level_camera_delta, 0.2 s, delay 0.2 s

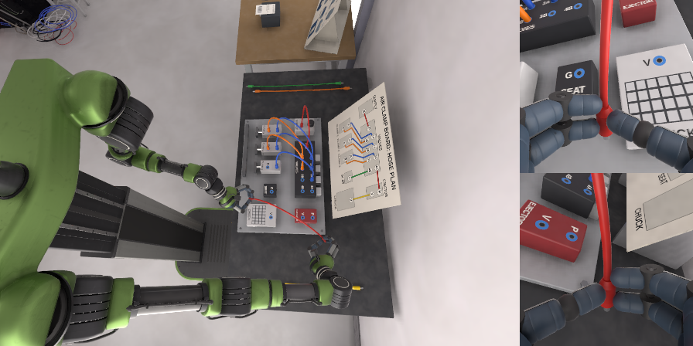R 133 1093 102, 20 49 85, 85 -51 10, 4, tips 0 -9 127, 12 12 131, -12 12 132. L -159 1103 274, 75 66 7, -17 29 -94, 4, tips 0 9 128, 12 -12 131, -12 -12 132. Base. Camera 2014, -11 94 33, 99 11 0

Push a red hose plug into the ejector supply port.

R496492539526533522496t500510494i500491494m500488494 L613489520493488467496t500490494i500508495m500512492 B500500500
